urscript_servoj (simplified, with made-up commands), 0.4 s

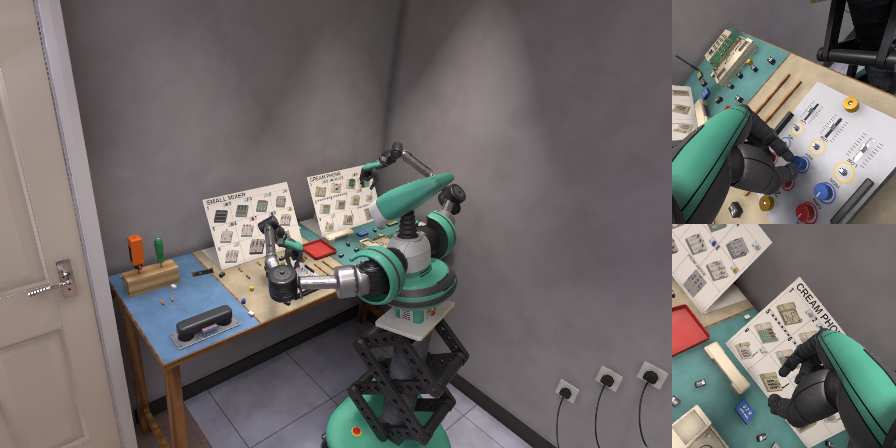R joints 146 78 -97 108 97 -86 22, 472 -331 291, 2 1 -100, 98 18 2, 13, tips 15 28 124, 15 67 126, 7 44 74, -10 40 66, -21 39 59. L joints 92 50 -75 93 120 -89 -75, 475 152 69, 0 0 -100, 47 88 0, 0, tips 15 -37 124, 17 -54 126, 6 -43 74, -10 -40 66, -22 -39 59. Torso joints 190. Base. Camera -560 1319 1065, 52 -72 -45, -78 -62 8
right: servoj([2.5443, 1.3678, -1.6876, 1.8815, 1.6954, -1.5073, 0.3754])
right: rq_move(221)
right: set_thumb([0.015, 0.028, 0.124])
right: set_index([0.015, 0.067, 0.126])
right: set_middle([0.007, 0.044, 0.074])
right: set_ring([-0.010, 0.040, 0.066])
right: set_little([-0.021, 0.039, 0.059])
left: servoj([1.6098, 0.8780, -1.3021, 1.6147, 2.1019, -1.5573, -1.3013])
left: rq_move(255)
left: set_thumb([0.015, -0.037, 0.124])
left: set_index([0.017, -0.054, 0.126])
left: set_middle([0.006, -0.043, 0.074])
left: set_ring([-0.010, -0.040, 0.066])
left: set_little([-0.022, -0.039, 0.059])
set_torso([0.190])
set_base([0.000, 0.000, 0.0000])

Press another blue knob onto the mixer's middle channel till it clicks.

right: set_middle([0.006, 0.043, 0.074])
left: servoj([1.6029, 0.8830, -1.3030, 1.6197, 2.0988, -1.5526, -1.3053])
left: set_thumb([0.015, -0.044, 0.124])
left: set_index([0.017, -0.049, 0.124])
left: set_little([-0.021, -0.039, 0.058])
set_base([0.000, 0.000, 0.0003])
